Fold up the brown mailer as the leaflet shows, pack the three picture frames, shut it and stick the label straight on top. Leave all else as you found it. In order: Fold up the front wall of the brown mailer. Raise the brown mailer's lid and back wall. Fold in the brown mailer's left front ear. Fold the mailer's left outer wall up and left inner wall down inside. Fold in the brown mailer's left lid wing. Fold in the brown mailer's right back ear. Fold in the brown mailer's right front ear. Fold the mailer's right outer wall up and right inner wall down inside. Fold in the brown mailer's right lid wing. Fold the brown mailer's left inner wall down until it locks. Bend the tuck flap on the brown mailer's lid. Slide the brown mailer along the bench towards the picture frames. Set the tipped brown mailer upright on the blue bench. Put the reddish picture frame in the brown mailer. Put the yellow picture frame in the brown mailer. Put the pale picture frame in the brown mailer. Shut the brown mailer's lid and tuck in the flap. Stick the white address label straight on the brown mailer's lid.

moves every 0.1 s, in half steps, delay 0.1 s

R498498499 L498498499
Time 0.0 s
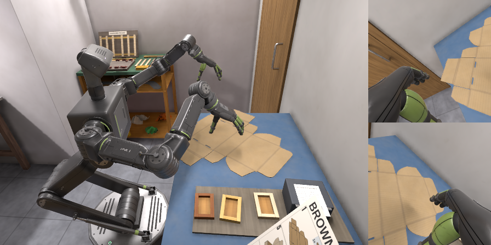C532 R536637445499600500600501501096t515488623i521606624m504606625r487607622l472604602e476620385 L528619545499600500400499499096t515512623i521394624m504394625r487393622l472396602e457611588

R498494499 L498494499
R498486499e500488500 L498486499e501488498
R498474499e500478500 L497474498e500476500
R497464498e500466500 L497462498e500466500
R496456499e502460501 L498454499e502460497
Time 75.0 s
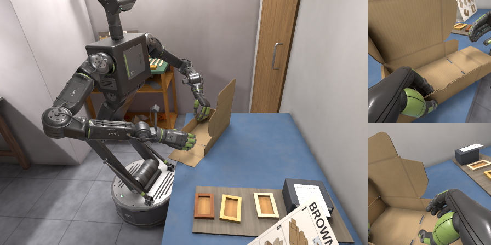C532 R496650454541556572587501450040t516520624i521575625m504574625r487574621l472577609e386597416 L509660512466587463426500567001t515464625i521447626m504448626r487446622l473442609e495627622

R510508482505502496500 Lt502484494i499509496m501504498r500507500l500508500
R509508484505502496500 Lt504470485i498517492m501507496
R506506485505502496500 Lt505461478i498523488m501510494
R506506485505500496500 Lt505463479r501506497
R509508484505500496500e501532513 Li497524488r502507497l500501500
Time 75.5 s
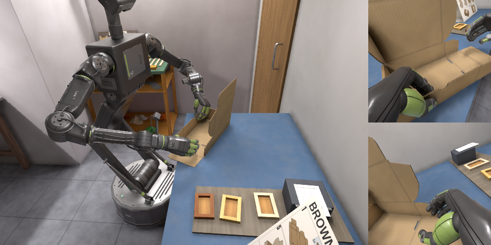C532 R498652449544552574586501449040t515520624i521575625m504574625r487574621l472577609e385603418 L509660512467587463426500567000t516460624i521447626m504450624r487452622l473450609e495627622

R510508485505502496500e505526511 Lm500510495
R510506485505502496500e505526511
R529514476509500494500
R558524462513500492500
R553524468512500493500
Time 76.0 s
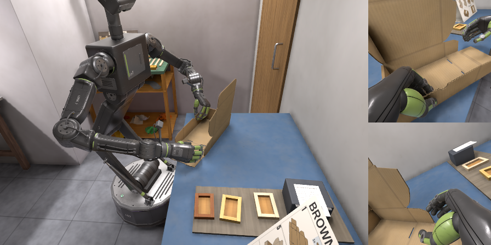C532 R504655443546544577586500448040t515520624i521575625m504574625r487574621l472576609e387613422 L509660512467587463426500567000t516460624i521448626m502451624r488453622l473451610e495627622

R525510488
hold
R498496503
hold
hold
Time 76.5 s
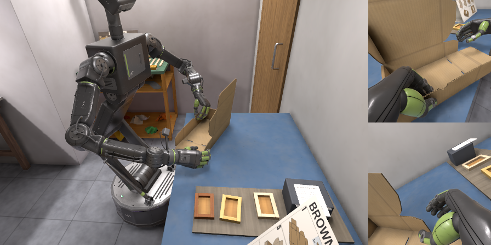C532 R509658441547540579586501449040t515520624i521575625m504574625r487574621l472577609e394621426 L509660512467587463426500567000t516461624i521448626m502451624r488453622l473451610e495627622

hold
R501496503 Lt503463479i498523488r501505497
hold
R501496503
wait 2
Lm503510494
Re498518513
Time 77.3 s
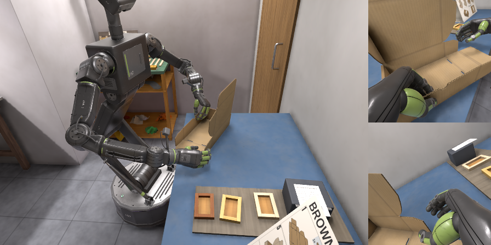C532 R510658441547540579586501448040t515520624i521575625m504574625r487574621l472577609e394621426 L509660512467587463426500567000t516461624i521448626m502451624r488453622l473451610e495627622

Re497534525
Re497540532
Re501542534
Re505544539
Re507544543
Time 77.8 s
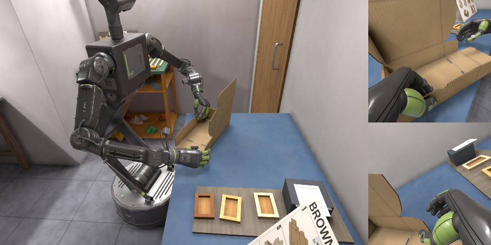C532 R510658441547540579586501448040t515520624i521575625m504574625r487574621l472577609e394631435 L509660512467587463426500567000t516461624i521448626m502451624r488453622l473451610e495627622

Re512544547
Re517544550
Re522542554
Re519530540 Lt502464480
R499498502
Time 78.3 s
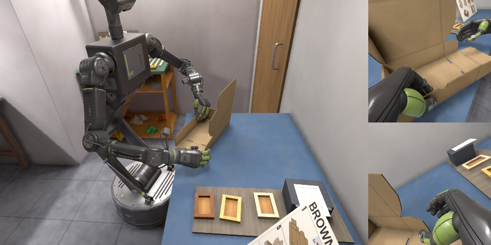C532 R510657441547540579586501448040t515520624i521575625m504574625r487574621l472577609e397641445 L509660512467587463426500567000t516461624i521448626m502451624r488453622l473451610e495627622

hold
hold
hold
R503500524498498499500 L498516503500488500500
R509502547498496499500 L495530504498478499500m503511493
R514504558498494499500 L492530504501484498500
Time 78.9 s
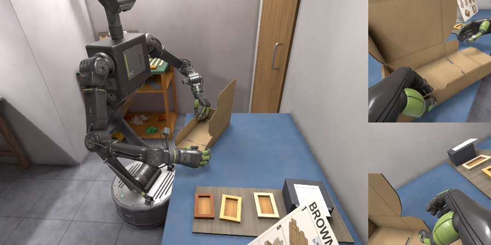C532 R510658442547540579586500449040t515520624i521575625m504574625r487574621l472577609e398643448 L509661512468586461424501565000t515461624i521449625m502451624r488453622l473451610e494628622

R510504553500492500500 Lt505462478i498521489m502508496r501505497
R488502545499492502500 L494528501
R465500541496492502500 L494528501503500502500
R461498546493494503500 L494528501503510502500
R474498552492498504500i500497500 L496528499505520503500e517482500
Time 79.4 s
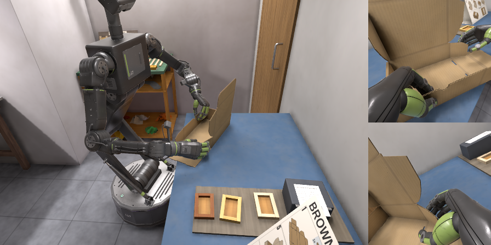C532 R508658456541542581589500454041t515520624i521577625m504574625r487574621l472577609e395644451 L509661513472586458420504560000t517461624i521449625m505450624r488452622l473451610e492630623

R495498557491502506500 L497528498505524503500e523478499
R512496557489508505500i500496500 L497526498503524502500
R522496546492514504500 L496526499
R523496533493518503500 L496526499504506501500
R524496526492520502500 L496526499506502502500
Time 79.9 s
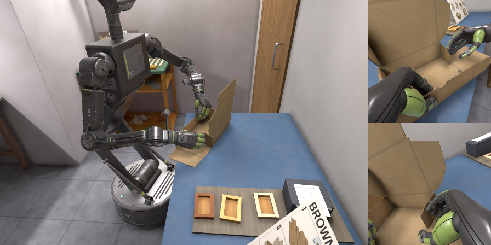C532 R507658470543551575587499450039t515520624i521573625m504574625r487574621l472577609e391647455 L509661513465586463432504573000t518460623i522447626m505451624r488455620l473451610e497624623

R525498524492520502500
R528500519494520501500i500501500
R529502515494520501500
R528502512494520501500i500502501e524514553
R530504509493520500500e524510543
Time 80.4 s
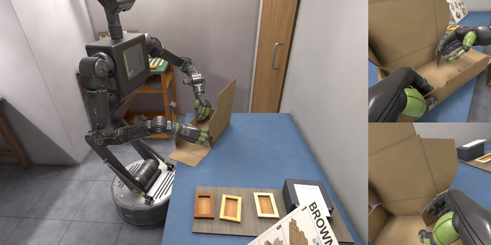C532 R514658476555556562576497435038t515520624i521572625m504574625r487574621l472577609e396653470 L509661513465586464432503573000t518460623i522447626m505451624r488455620l473451610e497624623

R538506504490524500500e532508546
R539500500490526500500m500501500e534508543
R502472494493516500500i500500499e503500495
R460446485m500506501e465492452
R424452480504498498500m500505501e432486444 L494526498
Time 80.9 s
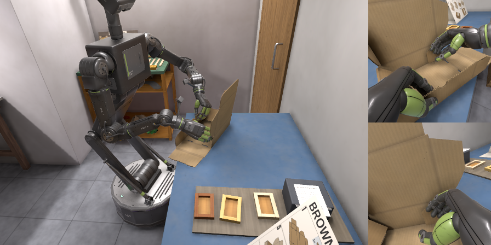C532 R520656477566560546562491422038t515520624i521574626m504571624r487574621l472577609e401655479 L509661513465586464432503573000t518460623i522447626m505451624r488455620l474451609e497624623

R409470481509494494500m500502501
R402486484512492493500m500500501
R399494484512492493500m500499500
R399500484513492492500
R408508486513492492500
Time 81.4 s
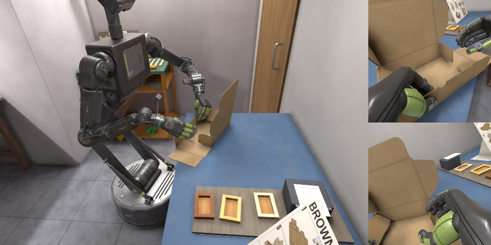C532 R496648473567553552564494424040t515520624i521574625m504575626r487574621l472577609e376649468 L509661513465586464432503573000t518460623i522447626m505451624r488455620l474451609e497624623

R433540488508498496500
R461566490504504498500
R483552493
R497520498502502501500
hold
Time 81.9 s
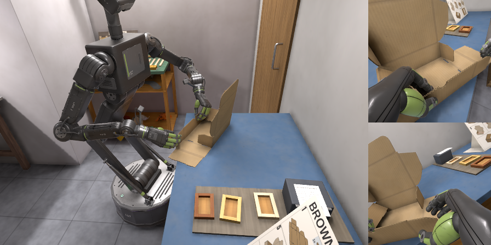C532 R480657470569547556565496424040t515520624i521574625m504575625r487574621l472577609e356639466 L509661513465586464432503573000t518460623i522447626m505451624r488455620l474451609e497624623

hold
hold
hold
R503502495
R505502493
R505502493
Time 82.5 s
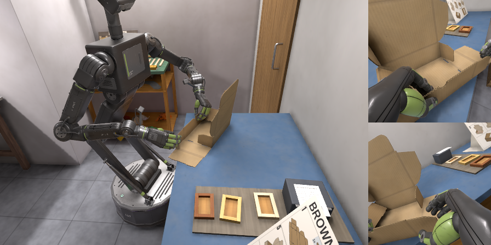C532 R480658470568547556564497424040t515520624i521574625m504575625r487574621l472577609e356639467 L509661513465586464432503573000t518460623i522447626m505451624r488455620l474451609e497624623

hold
hold
R505502496
R521506487502494501500
R537510477503488502500
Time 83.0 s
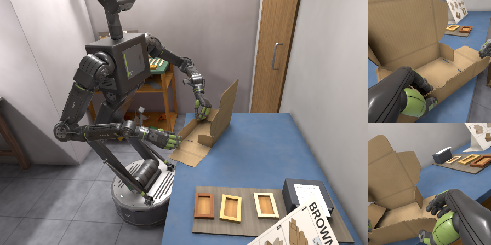C532 R481658469568547556565497424040t515520624i521574625m504575625r487574621l472577609e357639466 L509661513465586464432503573000t518460623i522447626m505451624r488455620l474451609e497624623

R543512469502484504500
R546512471502484504500
R560506480499480504500
R572500494494474505500
R575498510491472506500t499501500
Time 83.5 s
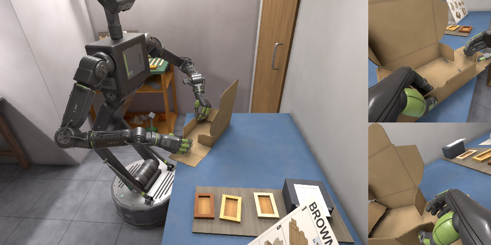C532 R494660465556548567577500436042t516518624i521574625m504575625r487574621l472577609e371634444 L509661513465587464432503573000t518460623i522447626m505451624r488455620l474451609e497624623

R568496527491474506500
R548496536494476505500t500502500
R528498536497480505500t501503500
R521500534498480506500
R518502537497480508500
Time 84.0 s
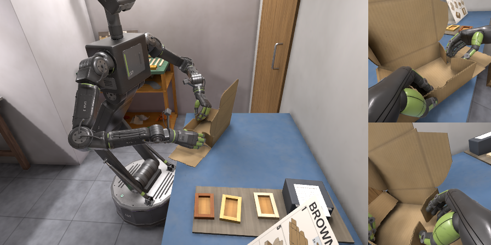C532 R506660473537555575589501455040t514519624i521574625m504575625r487574621l472577609e391628432 L509661513465586464432503573000t518460623i522447626m505451624r488455620l474451609e497624623

R511502548496476509500
R500502560496474509500
R488502557495476511500e528494495
R477498540493482510500t501499501
R481470496496502502500t501498501
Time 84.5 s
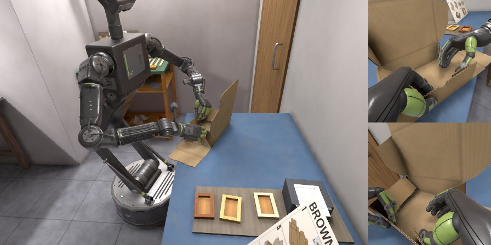C532 R505661486515560578597508475038t514522624i521574625m504575625r487574621l472577609e402628431 L509661513465586464432503573000t518460624i522447626m505451624r488455620l474451609e497624623

R485444458499522494500t502489501i500505500m500505500r500506500l500506500
R480444433498534489500t503473500i500517501m500517500r500516501l500517498
R473462426496534488500t502464497i500527500m500524501r500523501l500524494
R467480424495534487500t500469495i500522499m500525499r500523500l500520493
R464492425495534487500t499487497m500516499
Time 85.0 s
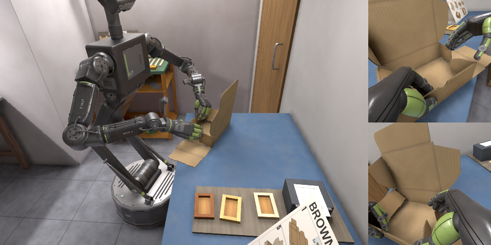C532 R500650473536561571589500454088t517493624i521597626m504595626r487594623l472598606e390622428 L509661513465586464432503573000t518460624i521448626m505451624r488455620l474451609e497624623

R462496425495534487500t499499500i500506499r500509499
R463498424493534488500t499503501m500502500 L496520499505500503500
R463504419493532488500 L504494498511500515500
R466508416492530487500 L513464492519500525500
R466514411491530489500 L522444486518500530500
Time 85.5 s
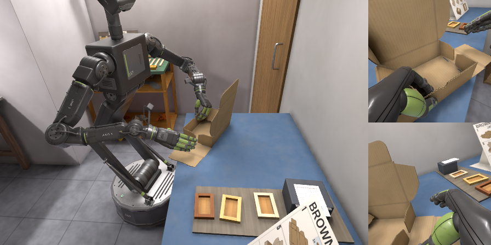C532 R490650449564559549568485428096t515488623i521606624m504606625r487607622l472604603e367624436 L510659512457585470432491573000t517460624i521447626m505451624r488455620l474451609e501622619

R464518410490528490500 L523444487517502531500
R463518409490526490500 L523452487517502531500
R467516414490526490500 L522458486517500528500
R478510446493516493500 L513474492512500518500
hold
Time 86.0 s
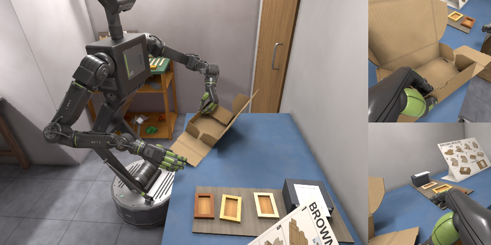C532 R483654427577556529550475417096t515488623i521606624m504606625r487607622l472604603e359629446 L515647509437575481438465570000t517460624i521447626m505451624r488455620l474451609e508615609

hold
R499498504500502500500 Lt504463478m500509494l498500500
L501498503
hold
hold
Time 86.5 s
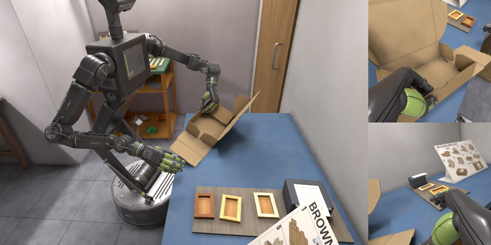C532 R482654426578556528549474417096t515488623i521606624m504606625r487607622l472604603e359630448 L515647509436575482438464570000t517460624i521447626m504451624r488455620l473451609e509614607

hold
R499498504
R498496506
hold
R498496503
hold
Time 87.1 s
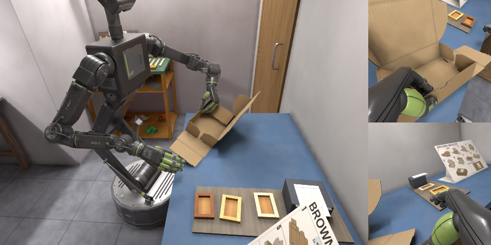C532 R482654426578556528549474417096t515488623i521606624m504606625r487607622l472604603e359631448 L515647509436575482438464570000t517460624i521447626m504451624r488455620l473451609e509614607

hold
Lm500508495l500500499
hold
hold
Lm503508496l498499501
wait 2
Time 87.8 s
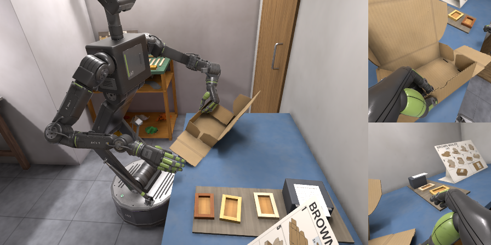C532 R482654426578556528549474417096t515488623i521606624m504606625r487607622l472604603e359630448 L515647509436575482438464570000t517460624i521447626m503451623r488455620l474451609e509614607

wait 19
Lm499510494l499500500
hold
hold
hold
hold
hold
Re500506507
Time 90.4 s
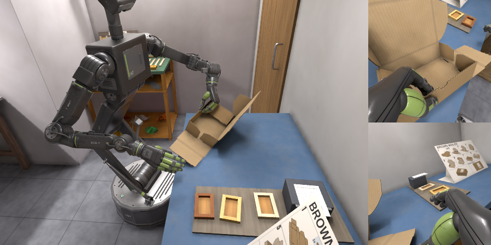C532 R482654426578556528549474417096t515488623i521606624m504606625r487607622l472604603e359630448 L516647509436575482438464570000t518461624i522448626m507450624r488455620l474451609e509614607

Re504516519
Re507524529
Re508530534
Re511532537 Lm498511493l499500500
Re515534542
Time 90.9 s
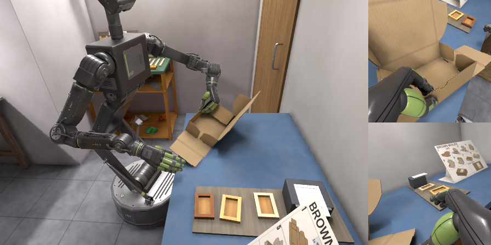C532 R482654426578556528549474417096t515488623i521606624m504606625r487607622l472604603e360635454 L516647509436575482438464570000t518461624i522447626m507450624r488455620l474451609e509614607

Re519536547 L499498502
Re524538553 Lt504463478m502506496
Re531540558
Re527530545
R498498503
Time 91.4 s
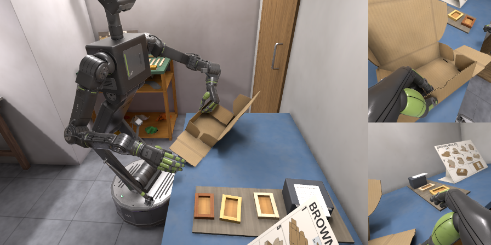C532 R482654426578556528549474417096t515488623i521606624m504606625r487607622l472604603e366645467 L515647509436575482438464570000t518460623i521447626m503451623r488455620l474451609e509614607

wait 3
Li497523488m502508496
hold
R499506502
R499526502500498500500
R504538505
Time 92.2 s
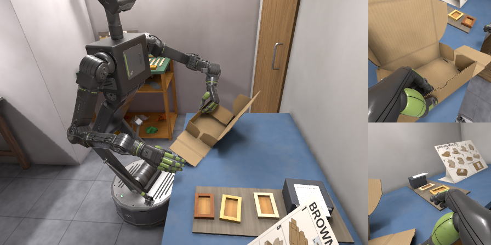C532 R482655427578556528549474417096t515488623i521606624m504606625r487607622l472604603e367646469 L515647509436575482438464570000t518460624i522447626m504451624r488455620l474451609e509614607

R510532514 Ll498499501
R514518526
R518506534
R522498535502494501500 L494506505498500496500
R527496524508482506500 L482522512491500484500
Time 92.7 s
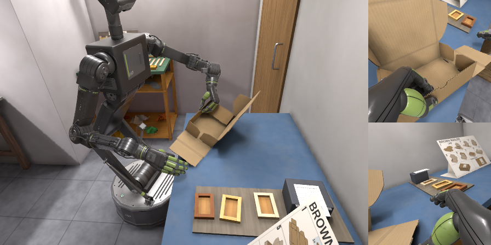C532 R485662431578556529550474417096t515488623i521606624m504606625r487607622l472604603e369648472 L515647509436575482438464570000t518460624i522447626m504451624r488455620l473450610e509614607

R529498510513472509500 L474538516484500474500
R531498504515468510500e521468405 L473544515482500470500
R533498505513466509500 L475548515483500472500
R538494509513466506500 L478556514483502472500
R538492512515468506500 L483556515485502475500l500500499
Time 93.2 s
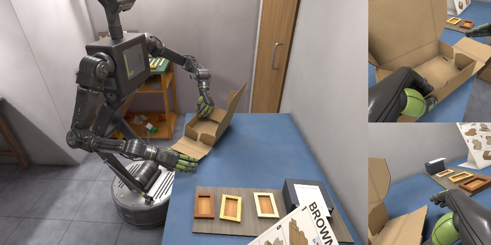C532 R493662436564557552570486430096t515487623i521606624m504606625r487607622l472604603e375643454 L511657512454584472432487573000t518460624i522447626m504451624r488455620l473450610e502620618

R538490516519474511500t501501500 L489536509490502486500
R537490520519478518500 L493528510499502494500
R540490523519480522500
R542490527520482524500t502501500 L498528506
R544490535522482525500t503502500
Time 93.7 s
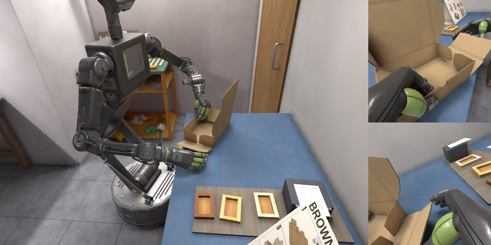C532 R503660442539551577586509450096t514488622i521606624m504606625r487607622l472604603e394637441 L509662512465586464433504574000t519460623i522447626m504452623r488456619l474450609e497624623

R547492542520478521500t503503501
R551492549519476515500t503504502
R550494554515472510500t503505502
R544496552511468505500t503504501
R531496550507470505500t502502500
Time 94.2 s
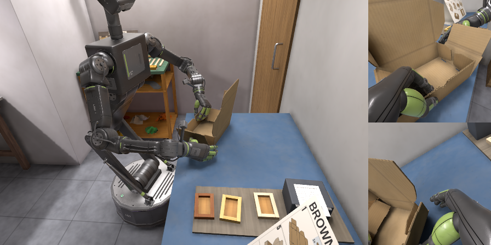C532 R513658453515542590592528472096t515489623i521606624m504606625r487607622l472604603e413635440 L509662512465586464433504574000t519460623i522447626m504452623r488456619l474450609e497624623

R511494551506480509500
R497496544505488511500
R495498525t500501500
hold
hold
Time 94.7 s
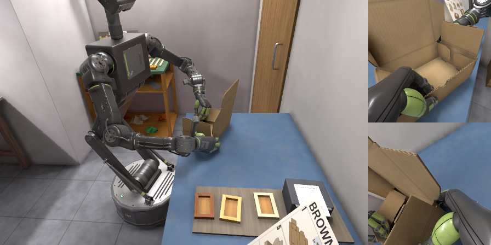C532 R516656464496537593593535490096t516492623i521606624m504607625r487607622l472604603e423633443 L509662512465586464433504574000t520460623i522447626m504452623r488456619l474451609e497624623

hold
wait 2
R498478506494510501500t500503501i501496501m500496500r500497500l500499501
R499460512490520500500t500505502i501493502m500492500r500494500l500497502
R505466513495526504500i500492502m501491500
R509484511500532510500t501506502i500496501m501498500r500499500l500497502
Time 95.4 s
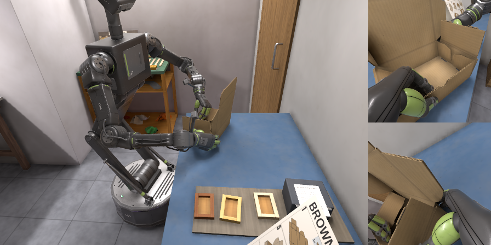C532 R516653465503540591592535482095t514493624i521603625m504604625r487604622l472602603e419634441 L509662512465586464433504574000t520460623i522447626m504452623r488456619l474451609e497624623

R515496510505536511500t501510502i500496501m500500501r501498500l500496502
R517500511506536509500t503511502
R515504513504538505500t505510501
R513506513501540503500t505510501i500498500m500499500r500498501
R510508514498540499500t504510501r500497501
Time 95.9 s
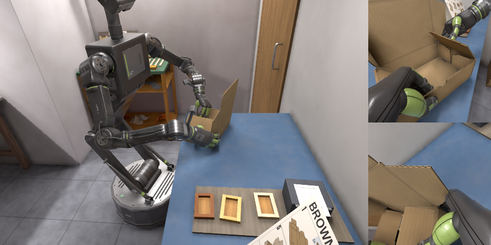C532 R520651467528539588579542456085t511499625i521597626m504602626r488602621l472597606e412637443 L509662512465586464433504574000t520459623i522446626m504452623r488456619l474450609e497624623

R508512510498538496500i500498500m500498500
R506514509495538494500t501508500i500498500m500498500r500499500l500499500
R505514506492540494500t500508500i499497500m500498500
R503512507490540493500t499509500i499497500m500497500
R498512506488538492500t499510499i500495500m500496500r500499500l500499501
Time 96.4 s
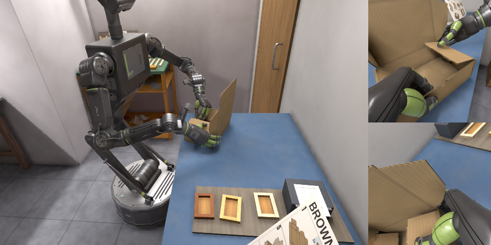C532 R523653468557540572561538430075t517506625i521594626m504600626r488599622l473596606e407644452 L509662512465586463433504574000t520459623i522446626m504452623r488456619l474450609e497624623

R497510505483536496500t499511499i500494500m500496500l500498501
R498510503481532499500t499511499i500493500m500495500l500496502
R501506503486520500500t498512499i500492500m500493500r500499500l500494502
Rt498511498i500492499m500493499l500493502
Rt498511498i500491499m500493499l500493501
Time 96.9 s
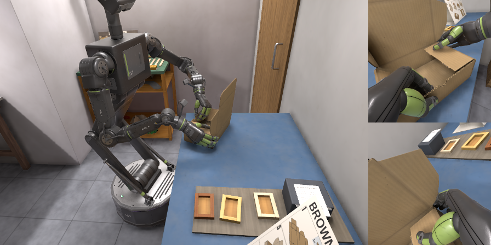C532 R523655468576545548540526412058t518517625i520587626m504592626r488598622l473592608e405652469 L509662512465586463433504574000t520459623i522446626m504452623r488456620l474450609e497624623

Ri501492499m500493499l500493500
R500502500t498504499m500494500l500494500
Rt497500500i500496500m500496500
Rt497498500i500498500
Rt497497500
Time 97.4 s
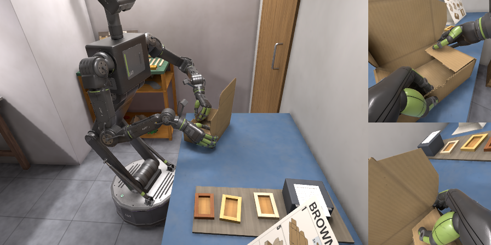C532 R523655468576545547539526412045t518523624i521581625m504587625r488598622l473581609e405652470 L509662512465586463433504574000t520459623i522446626m504452623r488456620l474450609e497624623

R499508502491504503500t497496500i500499500r500498500
R499516502479510510500t497496500m500499500r500499500l500499500e507504512
R497520501470514516500t497505500i500495500m500498500r500487500e513500506
R497524498468512519500t498515498i500490500m500496500r500481500e517496492
R498526496470512523500t500528492i500484498m500492499e523494491
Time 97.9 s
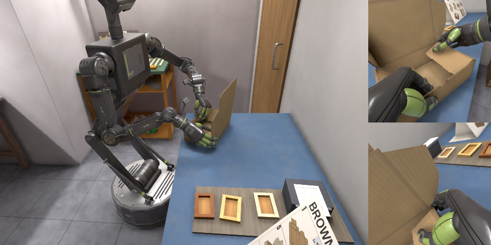C532 R523658468575556534532514406046t518522624i521579625m504585625r488589622l473580609e408652471 L509662512465586463433504574000t520459623i522446626m504452623r488456620l474450609e497624623

R498528492472514527500t501535486i499479496m500490498e532494493
R498524492477512526500t501528488i499482496e532494495
R496522492483510522500t499517493i498482496m500489498r500493500l500494500e526496501
R495520494488510518500t498502502i499487498m500493500r500492500l500492500e522494496
R495520494488510518500t497493505i499493499m500494500r500493500l500492500e522490486
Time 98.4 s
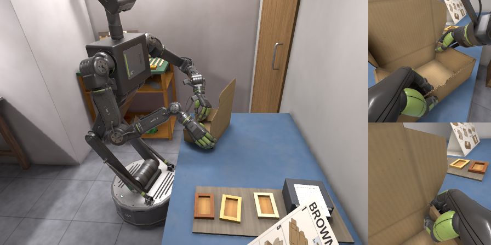C532 R524662466566573515523499403008t519549616i522568624m505575624r488576622l473579609e415651470 L509662512465586463433504574000t520459623i523446626m504452623r488456620l474450609e497624623

R492520494489510519500t496489505i499497499m499499500e522490489
R493518495492510519500t496489504i499500500m499502501e524490493
R495514497490512518500t497492502i499502500e528486490
R495512497490512518500t498499501i499499501m500500501r500497500l500498500e531488494
R493508495491512516500t500513495i499493499m500496499e528492505
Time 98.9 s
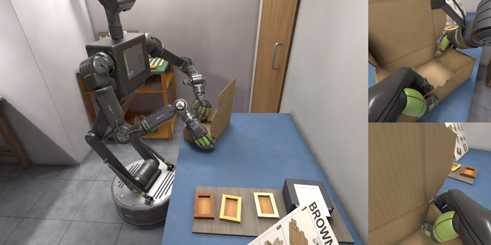C532 R523665465556583501515492401020t517536623i522567624m504574625r488569622l473571609e422648467 L509662512465586463433504574000t520459623i523446626m504452623r488456620l474450609e497624623

R491506499491514516500t502527488i499485496m501492498
R493504500491514516500t503533482i499481493m501491497
R491502499493514514500t501530484i499480493
R489502498494516513500i499477492m500495499r500498500l500497500
R492502497493518510500t501525486i499476491m500495499
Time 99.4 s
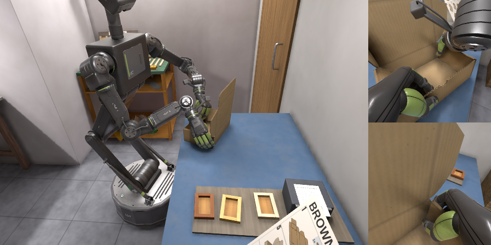C532 R522667465544589489505485401008t519543621i521568625m505566623r488567622l473569609e429646470 L509662512465586463433504574000t520459623i523446626m504452623r488456620l474450609e497624623

R494502498493518510500t501526486i499475491r500497500l500497500 L497526505
R494502498493518510500m500494498
R497504498494524508500
R498504499495530507500
R497502498497524505500
